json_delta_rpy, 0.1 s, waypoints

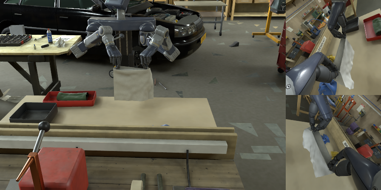R 594 33 1153, 0 0 -100, 82 57 0, 0, tips 15 41 125, 26 46 124, 8 51 125, -10 43 56, -22 42 51. L 594 213 1155, 0 -1 -100, -64 77 0, 0, tips 18 -39 124, 23 -50 126, 6 -47 126, -10 -42 56, -22 -41 51. Base. Camera 2263 274 1744, -90 -4 -43, -4 100 -1

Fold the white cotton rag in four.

{"right": {"position": {"x": 0.1, "y": -0.2, "z": 0.1}, "rotation": {"roll": 0.0, "pitch": -0.1, "yaw": -0.2}, "thumb": {"thumb_x": 3.8, "thumb_y": 29.5, "thumb_z": -14.4}, "index": {"index_x": -6.5, "index_y": -10.8, "index_z": -5.2}, "middle": {"middle_x": -3.6, "middle_y": -12.4, "middle_z": -6.5}, "ring": {"ring_x": -0.1, "ring_y": -0.6, "ring_z": 0.2}, "little": {"little_x": 0.3, "little_y": 0.0, "little_z": 0.0}}, "left": {"position": {"x": 0.2, "y": -0.1, "z": -0.4}, "thumb": {"thumb_x": 1.0, "thumb_y": -28.7, "thumb_z": -13.5}, "index": {"index_x": -2.8, "index_y": 14.5, "index_z": -6.8}, "middle": {"middle_x": -1.8, "middle_y": 14.1, "middle_z": -8.7}, "ring": {"ring_x": -0.1, "ring_y": -0.3, "ring_z": -0.2}, "little": {"little_x": 0.4, "little_y": 0.3, "little_z": 0.3}}, "base": {"forward": -0.1, "left": 0.6, "turn_left": 0.0}}
